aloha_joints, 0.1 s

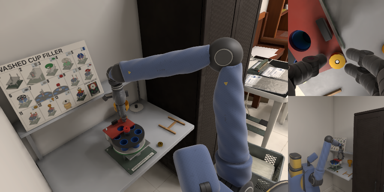R joints 167 8 -147 102 -38 67 -163, 655 -59 172, -1 0 -100, 94 -35 0, 32, tips 0 -28 176, 15 27 178, -15 27 178. Torso joints 227. Base. Camera -143 290 838, 71 -45 -54, -58 -81 -10
[2.915, 0.133, -2.558, 1.773, -0.660, 1.178, -2.849, 0.21, 0.000, -0.028, 0.176, 0.015, 0.027, 0.178, -0.015, 0.027, 0.178, 0.227, 0.000, 0.000, 0.000]

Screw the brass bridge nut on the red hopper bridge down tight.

[2.914, 0.134, -2.557, 1.772, -0.662, 1.178, -2.840, 0.20, 0.000, -0.025, 0.176, 0.015, 0.024, 0.178, -0.015, 0.024, 0.178, 0.227, 0.000, 0.000, 0.000]
